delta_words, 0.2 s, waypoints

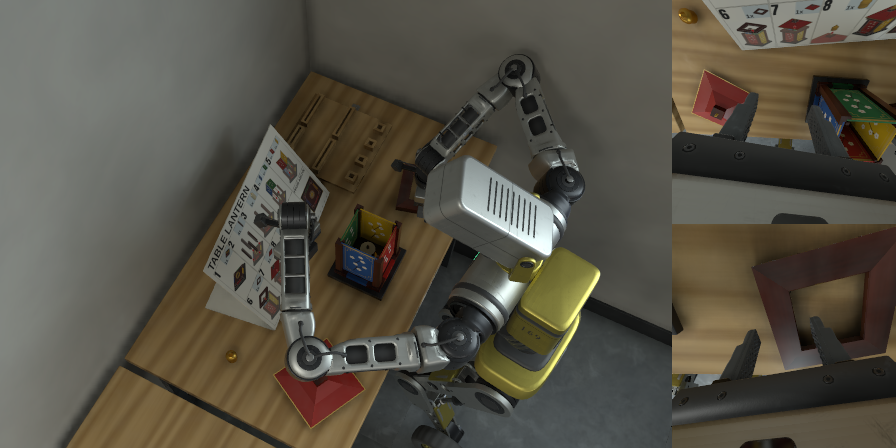R 214 1826 1003, 0 100 0, 22 0 98, 60. L -100 1618 742, 0 100 0, 59 0 81, 60. Base. Camera 1856, -1 89 46, 100 1 0

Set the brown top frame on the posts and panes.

R down 20 near 1 tipaway 0 L right 0 B500500500
